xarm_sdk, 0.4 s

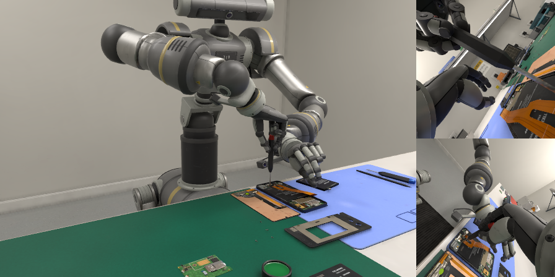R 671 -139 105, 5 14 -99, -11 98 14, 2, tips 12 32 104, 20 46 106, 4 46 105, -8 36 47, -19 35 43. L 780 -107 56, 82 -10 -57, -48 43 -77, 19, tips 13 -24 104, 20 -55 105, 6 -55 105, -8 -34 56, -18 -32 50. Camera 1250 -619 298, -86 46 -23, 48 88 0
right.set_servo_cartesian([671.1, -138.9, 105.3, 172.0, 3.8, -174.3])
right.set_gripper_position(18)
right.move_thumb(12.1, 32.1, 103.6)
right.move_index(20.3, 46.4, 105.5)
right.move_middle(4.2, 46.4, 105.1)
right.move_ring(-8.3, 36.4, 47.1)
right.move_little(-18.7, 35.2, 42.9)
left.set_servo_cartesian([779.7, -107.0, 55.9, -126.5, 17.6, -109.4])
left.set_gripper_position(198)
left.move_thumb(12.8, -23.6, 104.4)
left.move_index(19.8, -55.3, 105.2)
left.move_middle(5.8, -54.6, 105.5)
left.move_ring(-8.4, -33.7, 55.6)
left.move_little(-18.4, -32.5, 50.5)

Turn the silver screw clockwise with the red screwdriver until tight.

right.set_servo_cartesian([669.2, -139.6, 99.3, 172.2, 3.7, -189.3])
right.set_gripper_position(3)
right.move_thumb(15.0, 42.0, 100.4)
right.move_index(18.4, 40.0, 103.2)
right.move_middle(4.4, 41.2, 103.1)
right.move_ring(-8.3, 36.5, 46.9)
right.move_little(-18.4, 35.2, 42.9)
left.set_servo_cartesian([780.3, -106.3, 55.4, -126.6, 17.6, -109.4])
left.set_gripper_position(200)
left.move_thumb(13.1, -22.8, 104.4)
left.move_index(20.5, -55.2, 105.0)
left.move_middle(5.8, -54.7, 105.4)
left.move_ring(-8.4, -33.8, 55.1)
left.move_little(-18.2, -32.4, 50.5)
